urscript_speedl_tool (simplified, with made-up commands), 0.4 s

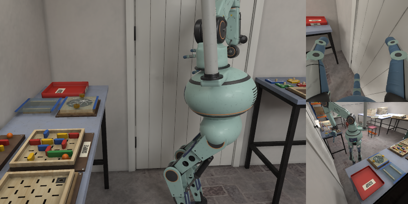R 238 296 1584, -85 29 43, 51 36 78, 142, tips 0 -82 147, 71 41 147, -71 41 147. Base. Camera 457, 1 34 94, 100 -2 0

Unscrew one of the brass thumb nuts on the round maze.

speedl(in_tool([-0.016, -0.070, 0.064, 0.33, -0.25, 0.19]), a=5)
rq_move(33)
set_thumb([0.000, 0.030, 0.000])
set_index([-0.025, -0.015, 0.000])
set_middle([0.025, -0.015, 0.000])
set_base([0.000, 0.000, 0.000])
